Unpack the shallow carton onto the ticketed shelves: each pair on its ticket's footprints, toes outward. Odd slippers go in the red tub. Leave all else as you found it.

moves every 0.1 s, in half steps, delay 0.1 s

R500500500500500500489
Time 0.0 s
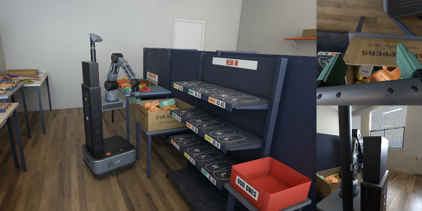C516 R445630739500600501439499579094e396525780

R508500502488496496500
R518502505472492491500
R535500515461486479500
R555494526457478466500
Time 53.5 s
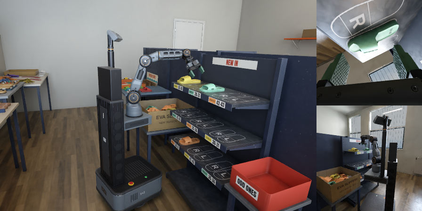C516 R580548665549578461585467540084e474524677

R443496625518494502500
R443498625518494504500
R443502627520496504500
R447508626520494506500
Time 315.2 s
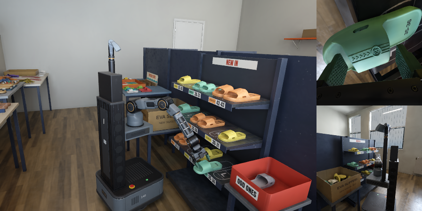C516 R589702587547588500583456535092e516598622

R500476498539486456500
R501478496535488454500
R504482499528492460500
R523490508517496477500
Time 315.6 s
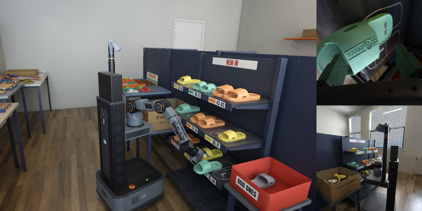C516 R589697587570567526562426526092e510603614

R544496516506498491500
R554500524
R554500524
R555498523
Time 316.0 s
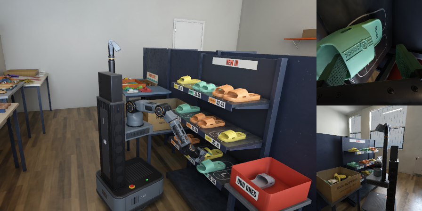C516 R597696590576557532553418522092e512609615

R555498523
R551498522
R545500521
R536500515
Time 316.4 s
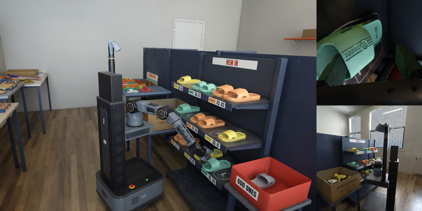C516 R608695595576557532553418522092e516616619

R523500508
R511498504
hold
hold
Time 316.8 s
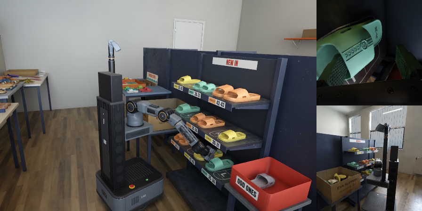C516 R614695597576557532553418522092e518620621

hold
R481496492
R463490483
R444482473
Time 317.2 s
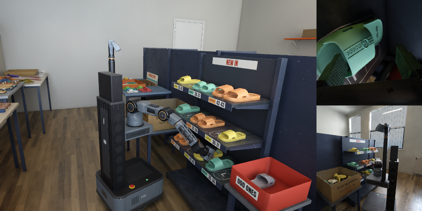C516 R611695596576557532553418522092e518618621

R428482472498498502500
R410480483495492507500
R396482499489484514492
R391486526486474522500
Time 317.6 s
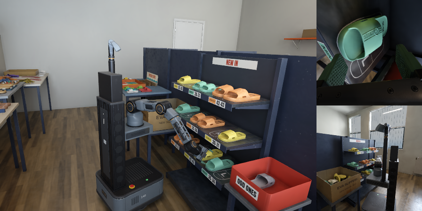C516 R594691592573560532555420526092e513604616

R393488551483464525500
R399488573481456527500
R404486586478452528500
R411482595477448526500
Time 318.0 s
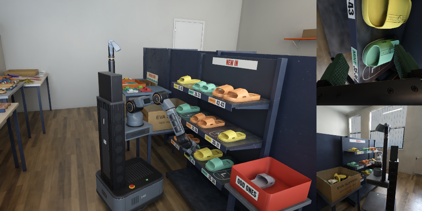C516 R572688603551576540557435551084e507586618

R416478598479442525500
R422472599480440521500
R426466602480440519500
R429460605483440517500
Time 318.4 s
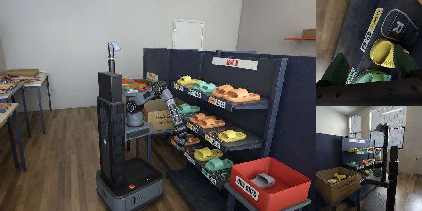C516 R554682624521589541538454580084e505570629

R435456606485440515500
R437454606488440512500
R439452609490440512500
R439450609490442512500
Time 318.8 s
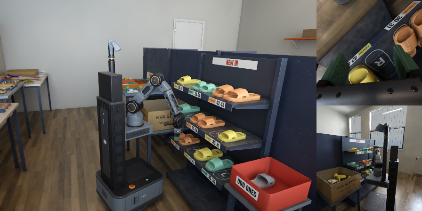C516 R540673647495594534503466594084e500557645

R439448607490444510500
R440448603490444510500
R442448601490446508500
R443448597488446508500
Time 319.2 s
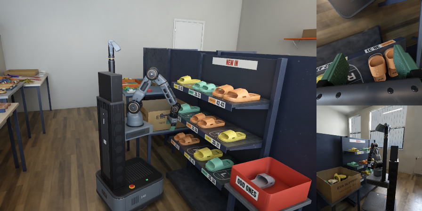C516 R527662669476595521466472590084e490547661

R443448595487446506500
R448448592487446504500
R450450590486446501500
R455450589484448497500
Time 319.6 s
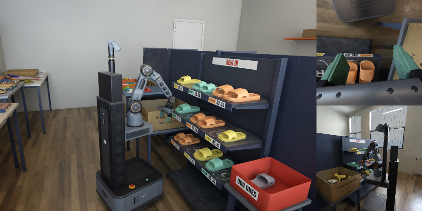C516 R515651688469595500434479572084e476542672

R459450590485448495500
R464450593485448493500
R473454601488446490500
R491460610490446488500
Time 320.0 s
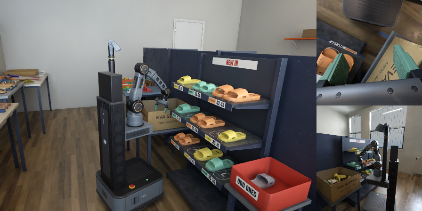C516 R506641707478595478410490543084e467540676

R509470616490446490500
R525482617487446493500
R533494614485448495500
R536502613478454496500
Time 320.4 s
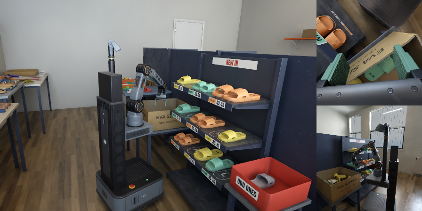C516 R509635731496593464400498505084e469543688

R534508610474458495500
R529514603473464493500
R527520595469470490500
R522528588468478488500
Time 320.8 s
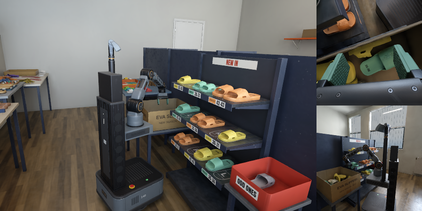C516 R516637754512584448403499476084e476555709

R517538581466484485500
R511556569468490484500
R508578556475496483500
R506604536483500485500
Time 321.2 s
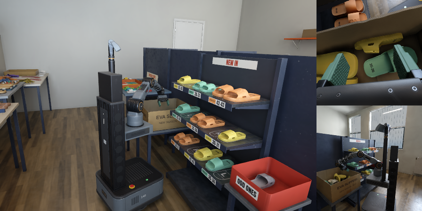C516 R519647770526568431406501466084e478577729

R501620516488500488500
R500620500493500493500
R500608488
R506580477
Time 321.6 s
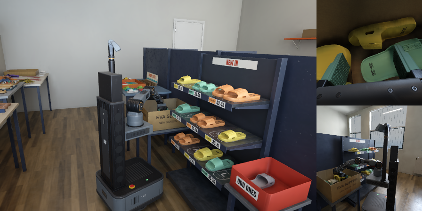C516 R519671772530560426406505466084e479600738

R509554473
R507526483
hold
R500500500
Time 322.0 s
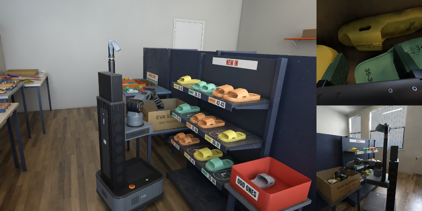C516 R521681768530560426406505466084e481605739

hold
R500502498
R508514487
R515526474502498502500
R516528468
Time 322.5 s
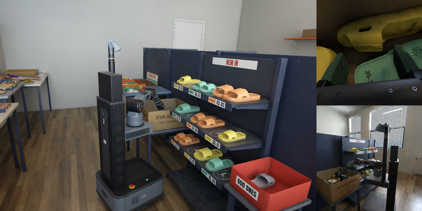C516 R522683766530560426406505466084e481604739

R513524472
R510520478
R508516481
R504508489
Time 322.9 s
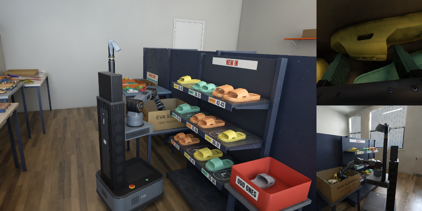C516 R524688760530561427406504465084e484603737

hold
hold
R500506498500500500460
R500506498500500500460
R500504498500500498460
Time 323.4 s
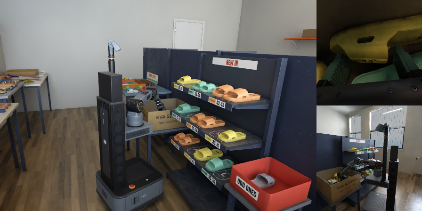C516 R525688760530561426406504465084e484603737

hold
R500500500500500500460
R500500500500500500460
R500500500500500500490
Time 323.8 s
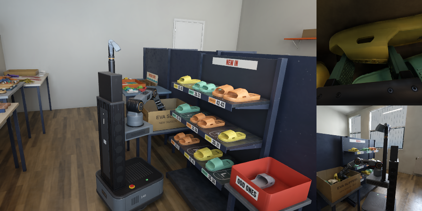C516 R525689759530561426406504465062e484603737

R500500500500500500490
R502488502500500500490
R501466504
R499444506
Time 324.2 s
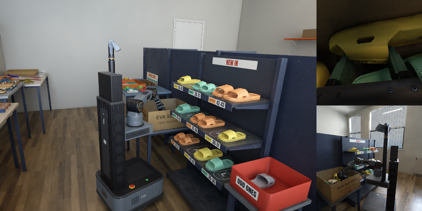C516 R525688759530561426406504465061e484603737

R499434506
R499444506
R500472502
hold
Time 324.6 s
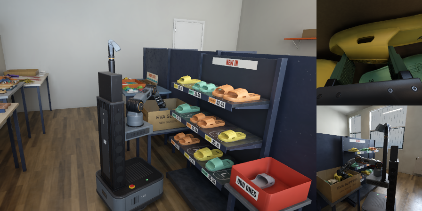C516 R525676761530561427406504465061e483594735

hold
hold
R501472504
R500442508
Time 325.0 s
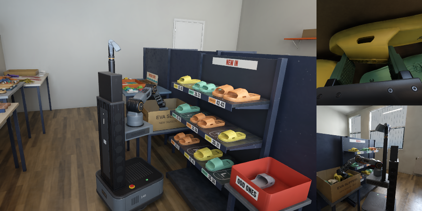C516 R525675761530561426406504465061e483594735

R500424510
R502418513
R502410513
R502404511
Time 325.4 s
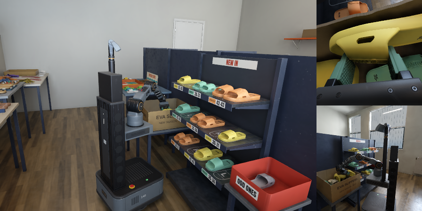C516 R525658763530561427406504465061e482586733

R500396508
R497392504502500502500
R493402484511498504500
R491420460520500504500
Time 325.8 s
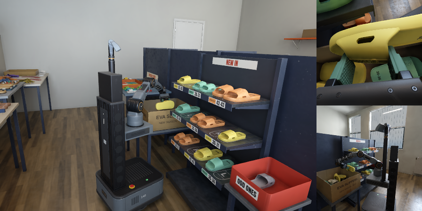C516 R525636765530563428406504465061e480577728

R485440438528502503500
R479456427532506504500
R475464416534514502500
R475470408533522500500
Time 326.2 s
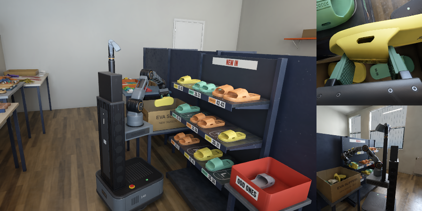C516 R521624751526578443405509469061e475556711

R472476399531530498500
R473482393527538495500
R478488388524548492500
R483492383518556491500
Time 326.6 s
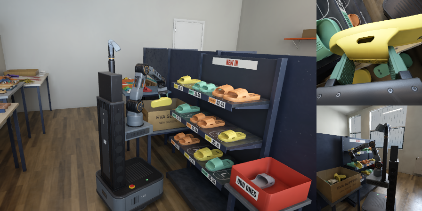C516 R516619728517588456401517495061e467542688

R490496380512560488500
R498500382507564487500
R506500383503566486500
R512498384501568484500
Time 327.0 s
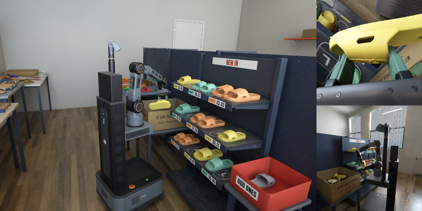C516 R514619703506591460412524541061e457538670

R515498387499568482500
R521496388497566481500
R527494391498564479500
R531492392498562477500
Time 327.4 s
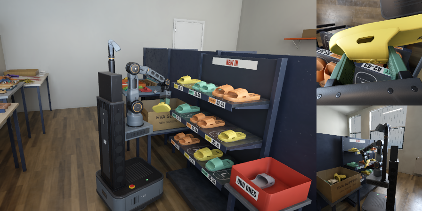C516 R517618679498591459445533577061e450538664

R535492391498560477500
R539492391499558475500
R539492389499556473500
R540492387499556471500
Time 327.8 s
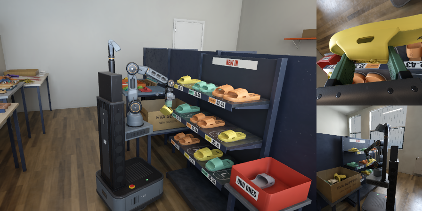C516 R524617656496592461490538592061e448538665

R542494386502554470500
R544496386504550468500
R542498384504548466500
R543502382505546464500
